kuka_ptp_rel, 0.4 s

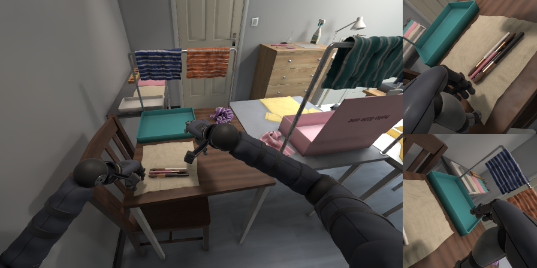R joints 52 30 -52 116 22 -75 30, 583 -63 951, 41 -3 -91, 80 49 34, 96, tips 15 -12 123, 21 106 124, 4 106 125, -13 107 122, -28 104 102. L joints 26 36 -29 119 35 -84 22, 509 172 838, 0 0 -100, -94 35 0, 30, tips 15 -25 124, 21 -69 125, 4 -69 125, -13 -70 121, -28 -71 110. Torso joints 636. Base. Head -9 40. Camera 134 -13 1358, 76 -12 -64, -16 -99 0

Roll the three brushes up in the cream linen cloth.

R: PTP_REL {A1 -4.12, A2 -4.14, A3 4.36, A4 0.89, A5 5.05, A6 -12.66, A7 4.95}
L: PTP_REL {A1 -0.06, A2 0.01, A3 -0.01, A4 -0.03, A5 -0.03, A6 0.09, A7 -0.02}
L: GRIP(29.3)
